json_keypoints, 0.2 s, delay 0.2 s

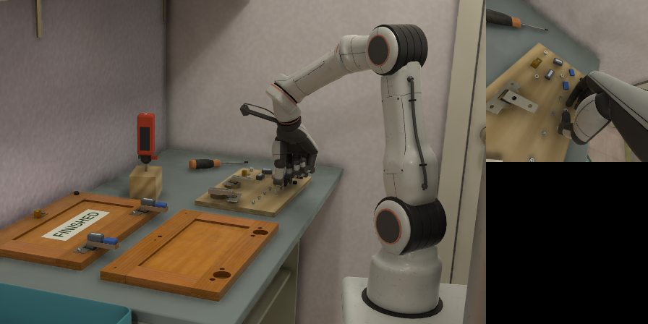R 343 -450 819, 6 19 -98, -29 -94 -20, 4, tips 24 48 154, 25 85 156, 9 62 106, -14 57 94, -31 55 84. Camera 274 1383 1391, 10 -96 -26, -99 -11 3
{"arm": {"points": [335.3, -473.6, 936.3, 346.3, -439.0, 821.3, 339.3, -461.7, 816.4], "thumb": [24.4, 47.8, 154.4], "index": [25.4, 85.0, 156.0], "middle": [8.9, 61.6, 106.0], "ring": [-14.0, 57.2, 94.0], "little": [-30.5, 55.5, 84.4]}}

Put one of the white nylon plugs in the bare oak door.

{"arm": {"points": [335.2, -473.7, 936.2, 345.7, -441.1, 820.8, 339.9, -459.8, 816.7], "thumb": [24.4, 55.0, 154.4], "index": [26.5, 78.9, 156.2], "middle": [8.8, 61.6, 106.1], "ring": [-14.2, 57.5, 93.9], "little": [-29.3, 55.5, 84.6]}}
